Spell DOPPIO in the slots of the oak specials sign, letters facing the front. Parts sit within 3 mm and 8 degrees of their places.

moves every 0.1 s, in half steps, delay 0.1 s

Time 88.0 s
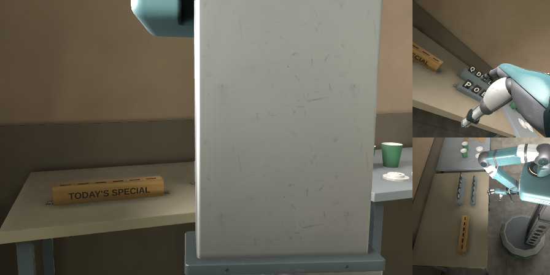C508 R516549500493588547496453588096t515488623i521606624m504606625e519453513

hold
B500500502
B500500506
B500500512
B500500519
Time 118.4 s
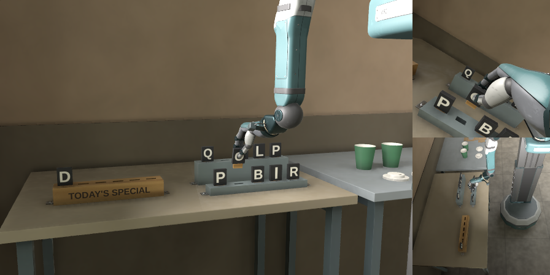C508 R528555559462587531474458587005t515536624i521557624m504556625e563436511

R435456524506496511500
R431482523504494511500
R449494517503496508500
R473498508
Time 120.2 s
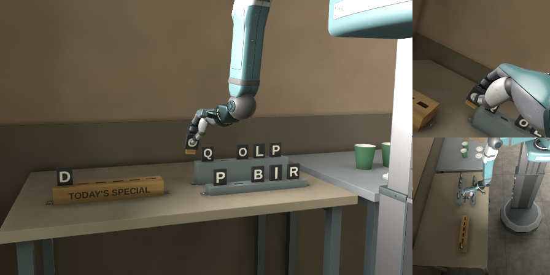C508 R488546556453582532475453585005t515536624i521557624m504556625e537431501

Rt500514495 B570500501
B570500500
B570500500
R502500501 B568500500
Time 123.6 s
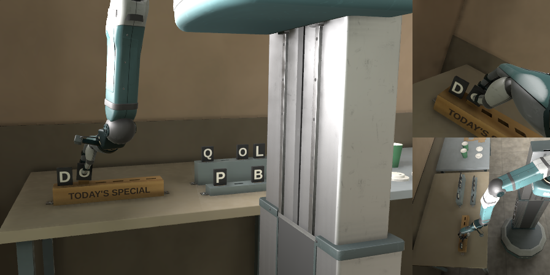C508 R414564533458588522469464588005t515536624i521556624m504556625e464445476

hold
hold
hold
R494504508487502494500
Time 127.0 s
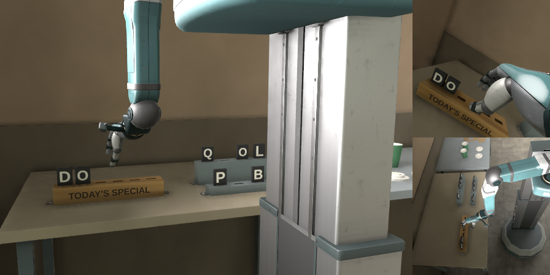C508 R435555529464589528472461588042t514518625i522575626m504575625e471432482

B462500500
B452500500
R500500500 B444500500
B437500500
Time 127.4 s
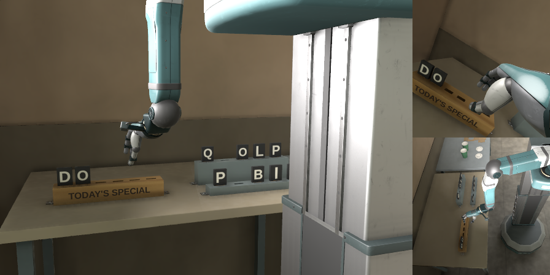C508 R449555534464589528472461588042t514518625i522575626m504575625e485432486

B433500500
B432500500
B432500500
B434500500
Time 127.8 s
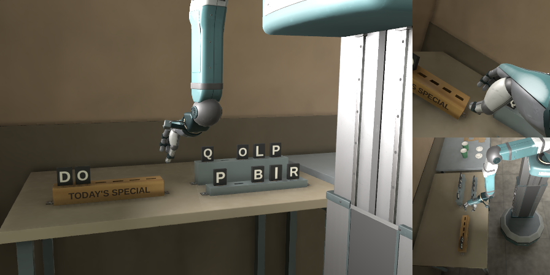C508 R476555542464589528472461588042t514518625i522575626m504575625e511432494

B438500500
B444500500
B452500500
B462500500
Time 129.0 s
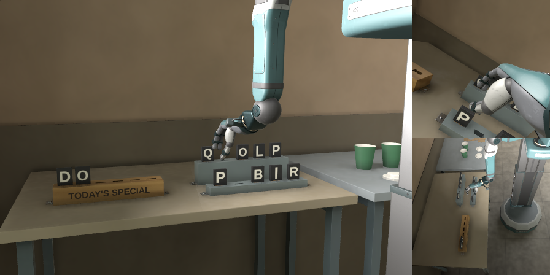C508 R513555554464589528472461588042t514518625i522575626m504575625e548432506

R498542499
R498556499t500506500i500494500m500496501
R498558499t500505500i500494500m500496501
R501552498t500505500i500494500m500495500
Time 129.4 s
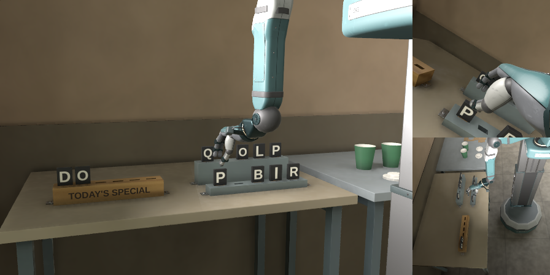C508 R512562554464589528472461588031t515524625i521569626m504572625e548440506

R501542498t500505500i500494500m500494500
R500530500t500505500i500494500m500494500
R500520500t500505500i500494500m500494500
R500510500t500505500i500493500m500494500
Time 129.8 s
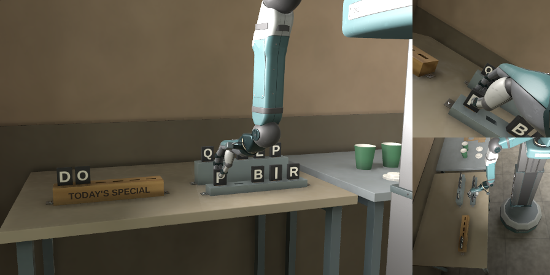C508 R512571554464589528472461588018t515530625i522562626m504565626e549449505

Rt500505500i500493500m500494500
Rt500500499i500496500m500494500
Ri499499499m500494500
Rt500500499m500494499
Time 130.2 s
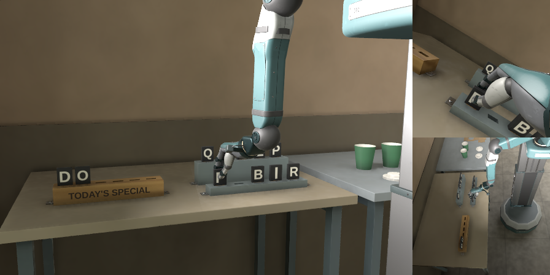C508 R512572554464589528472461588009t515532625i522557627m504558626e549450505

Rt500504499i499494498m500499499
Rt501510498i500491498m500499499
Rt501516496i499488497m501497498
Rt501517495i499488496m501496498
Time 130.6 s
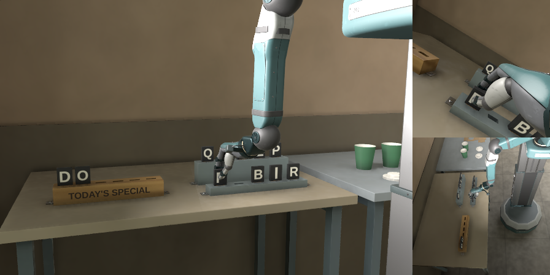C508 R512573554464589528472461588007t515532624i521555626m504554625e549450505

R500492500t501517495i499487495m500495498
R499480502m500496498
R499460502
R499442502
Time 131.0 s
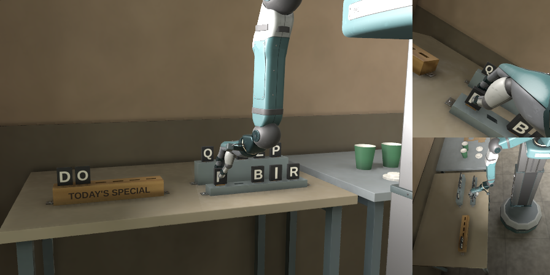C508 R512571553464589528472461588005t515532624i522553626m504553625e549448505

R499426502503502503500
R498418499504502506500
R488418503505500509500
R472428510504500511500
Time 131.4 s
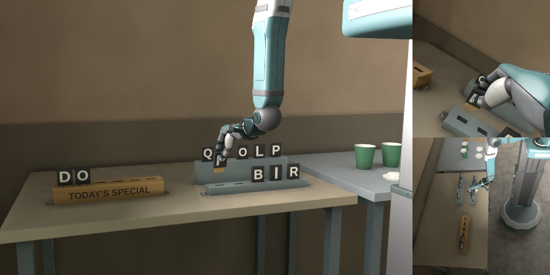C508 R512556554462588530474459587005t514533624i522553626m504554625e548435506

R451454518504498511500
R438480523505494509500
R443496521506494507500
R459500515504496506500t503518494i499490496
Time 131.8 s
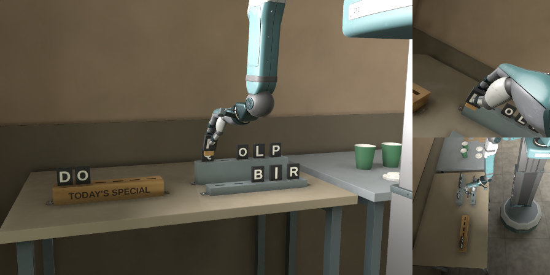C508 R503546557456584532475454585005t514533624i522553626m504554625e546429504

R479498508
hold
hold
hold
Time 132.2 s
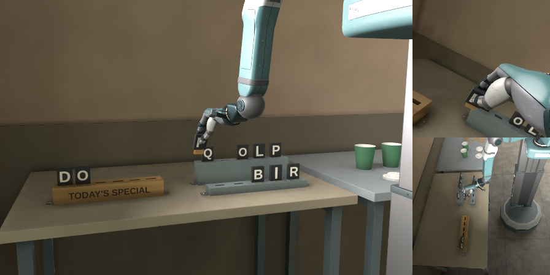C508 R497546559453582532475452584005t515533624i522553626m504554625e544431503

B503500500
B510500500
B521500500
R496502498500500500500 B532500500
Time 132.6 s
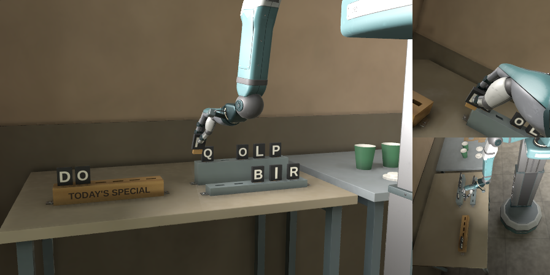C508 R495545559453582532475452584005t515533624i522553626m504554625e542431503

B543500500
B552500500
B559500500
B564500500
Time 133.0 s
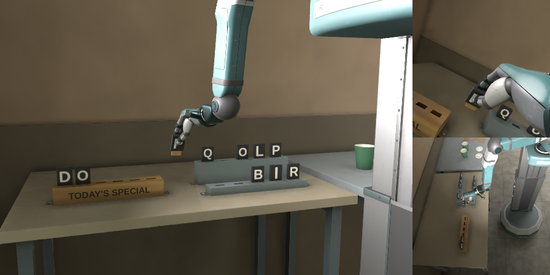C508 R477546553453582532475452584005t515533624i522553626m504554625e526431498

B568500500
B569500500
Rt504518494i498490496 B569500500
B566500501
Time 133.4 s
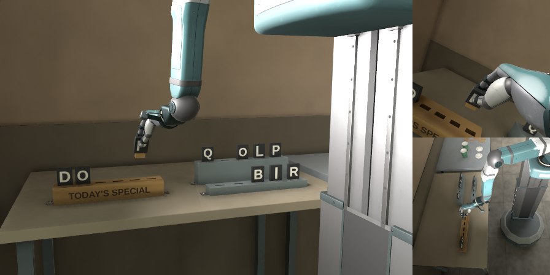C508 R450546544453582532475452584005t515533624i522553626m504554625e500431489

B562500501
B556500500
B548500500
B539500500
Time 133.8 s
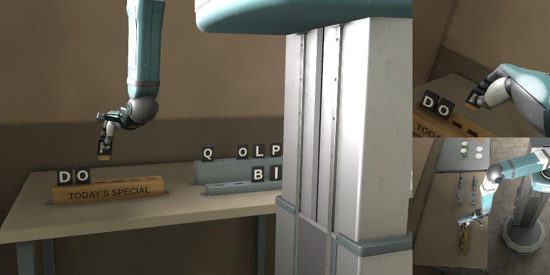C508 R425546537453582532475452584005t515533624i522553626m504554625e475431481

B528500500
B517500500
hold
hold
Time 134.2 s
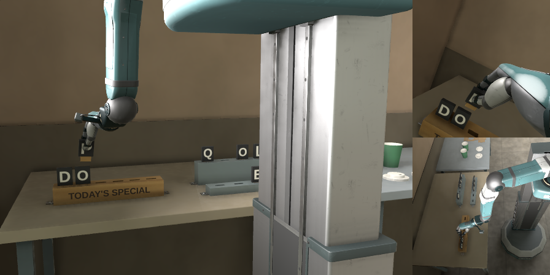C508 R415546533453582532475452584005t515533624i522553626m504554625e462431478

hold
hold
hold
R517504505500504500500
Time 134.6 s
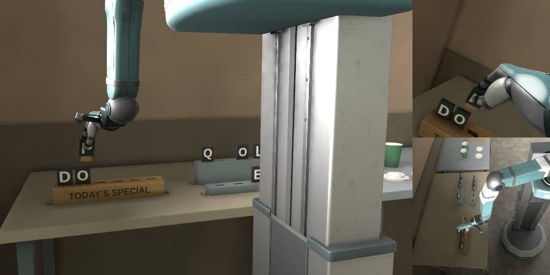C508 R416546534453582532475452584005t515533624i522553626m504554625e462431477

R537506511499508502500
R546510513498510504500m500497499
R544514514499510502500
R527532509
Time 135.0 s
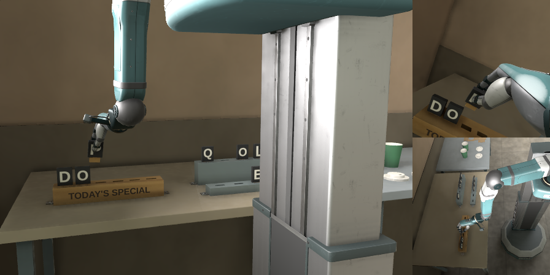C508 R423547536453582534480453586005t515533624i522553626m504554625e465432479

R507550503500502500500
R498558499
R496550498
R498532499500500500500
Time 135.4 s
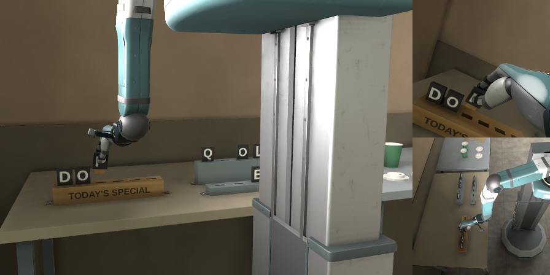C508 R424557537454582535481453586005t515533624i522553626m504554625e467441480

R500516500
hold
hold
hold
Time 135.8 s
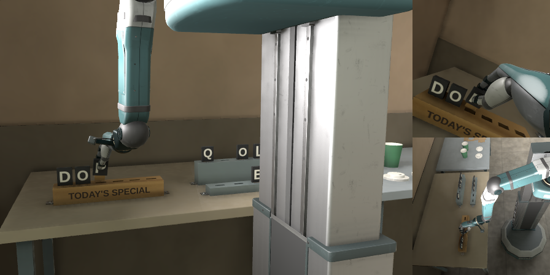C508 R424561537454582535481453586005t515533624i522553626m504554625e467446479

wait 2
R501504498
R503508499
R506510496
R509510495498500499500
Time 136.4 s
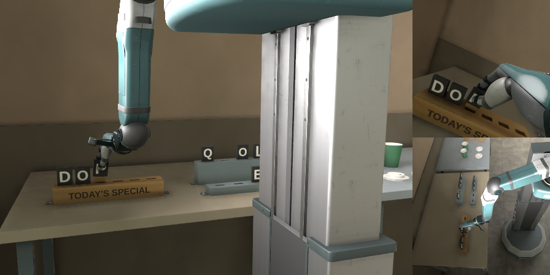C508 R425562536454582535481453586005t515533624i522553626m504554625e467447479

R504510500490500493500
R498506510481502490500
R495502511484502491500
R496500505491500496500
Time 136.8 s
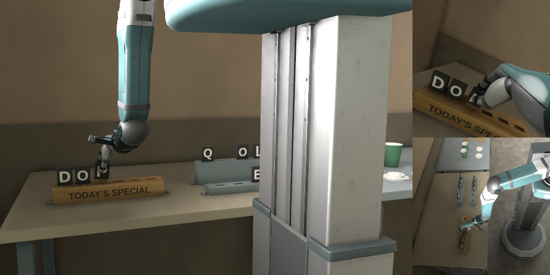C508 R425563537458586528480461590005t515533624i522553626m504554625e467445480

R497500501
R499498502498500499500
hold
hold
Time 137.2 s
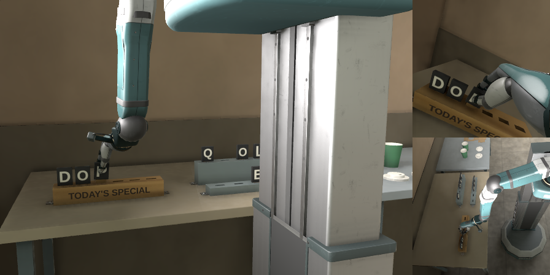C508 R425564537459587525480464591005t515533624i522553626m504554625e467444480

R495504507488500493500
R490508513475500487500
R490510513475500487500
R493510510481500490500
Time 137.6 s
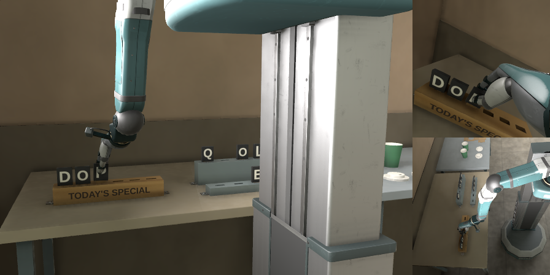C508 R424565539464592516478475594005t515533624i522553626m504554625e467442480

R496504505490500493500
hold
hold
hold
R499500502t502509497i499495498m500498499
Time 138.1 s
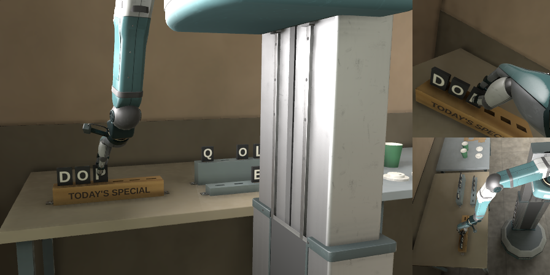C508 R423566539468594510477482596005t515533624i522553626m504554625e467440480

R499502502t499500500i500499500m500499500
R500500500t500498500i500502500m500502500
R501496498t500496500i500504500m500505500
R500486500t500491500i500515500m500512500
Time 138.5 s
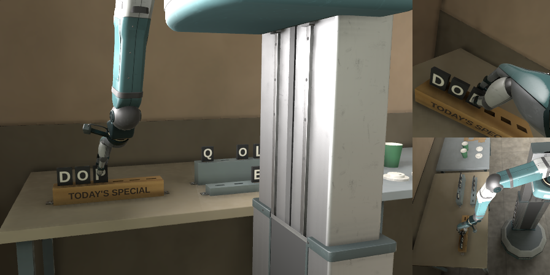C508 R423566539468594510477482596008t515531625i522554626m504555626e467441480

R500472500t500487500i500518499m500516500
R500454500504498502500t500493500i500513499m500512500
R497438501510498502500t500498500m500506500
R488434517516496503500i500501500
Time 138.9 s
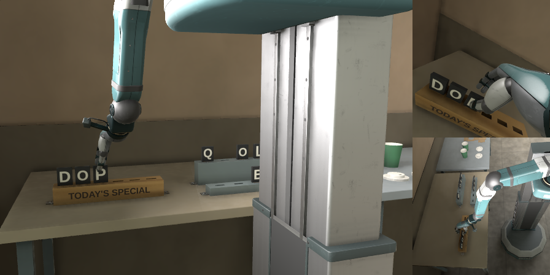C508 R423561540467594511477481595034t515521625i521571625m504570625e467435480

R476442535520494504500t500501500
R464464554522494505500
R458486563522494505500
R463498556518496503500
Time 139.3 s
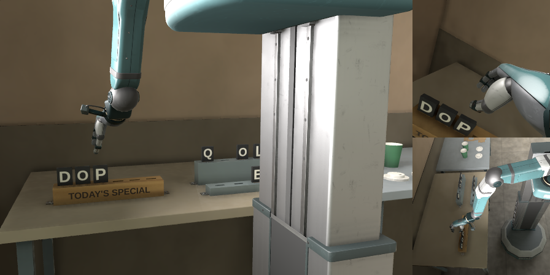C508 R419549547464591522474468591035t515522625i521572625m504572626e466431480

R474500541514496502500
R486500522508498501500
hold
hold
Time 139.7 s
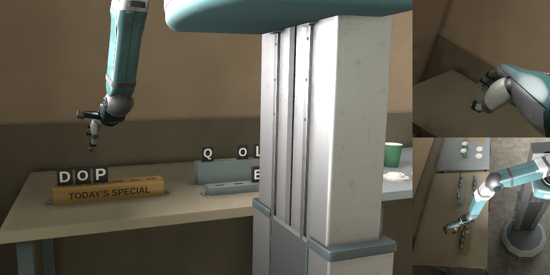C508 R413549556462588530472458587035t515522625i521572625m504572626e466438480

hold
B498500500
B494500500
B487500500
B479500500
